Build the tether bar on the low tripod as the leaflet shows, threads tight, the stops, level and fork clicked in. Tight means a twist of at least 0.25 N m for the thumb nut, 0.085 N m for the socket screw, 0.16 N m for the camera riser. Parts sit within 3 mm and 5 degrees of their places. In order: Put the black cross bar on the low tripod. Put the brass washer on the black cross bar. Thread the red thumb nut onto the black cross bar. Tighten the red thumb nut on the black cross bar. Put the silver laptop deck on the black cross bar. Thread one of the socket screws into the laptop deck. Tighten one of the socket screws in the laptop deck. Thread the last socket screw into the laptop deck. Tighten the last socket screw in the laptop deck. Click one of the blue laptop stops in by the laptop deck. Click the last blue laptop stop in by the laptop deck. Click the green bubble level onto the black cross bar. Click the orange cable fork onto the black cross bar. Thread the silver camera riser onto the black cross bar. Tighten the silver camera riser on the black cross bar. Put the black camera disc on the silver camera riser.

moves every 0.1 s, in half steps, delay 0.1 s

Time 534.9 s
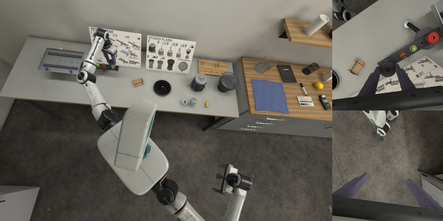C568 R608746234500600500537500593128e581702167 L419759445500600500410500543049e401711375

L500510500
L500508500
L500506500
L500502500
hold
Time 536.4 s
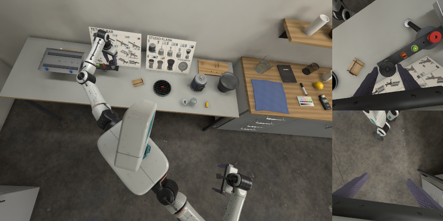C568 R608746234500600500537500593128e581702167 L420761445500600500410500543064e401712374

hold
L499494499
L499478499
L487462498500500500507
L462458496
L437460495500500500515
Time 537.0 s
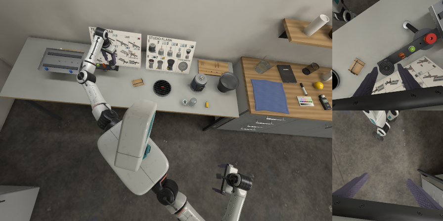C568 R608746234500600500537500593128e581702167 L416754445500600500410500543064e401710374

L423464491
L420468491500500500523
L424470493
L435474493500498500503
L452480494
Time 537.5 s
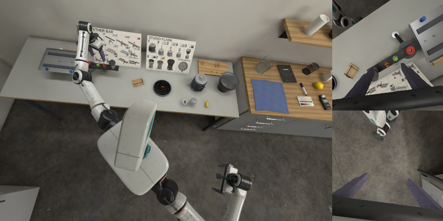C568 R608746233500600500537500593128e581702167 L397746443501600500410501543090e398706373

L470488497
L487496498
hold
hold
hold
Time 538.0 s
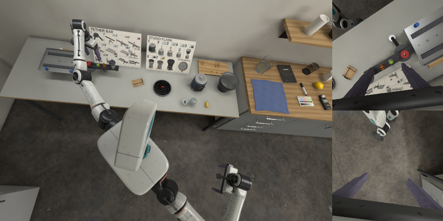C568 R608746233500600500537500593128e581702167 L391744442501600500409500542090e398705373

hold
hold
hold
hold
hold
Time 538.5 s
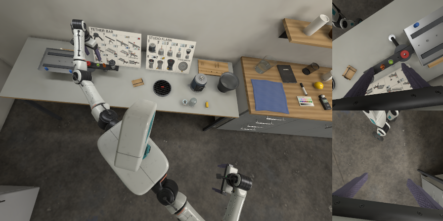C568 R608746234500600500537500593128e581702167 L391744442500600500409500542090e398705373

hold
hold
hold
hold
hold
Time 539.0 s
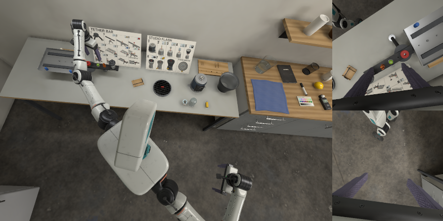C568 R608746234500600500537500593128e581702167 L391744442500600500409500542090e398705373

done
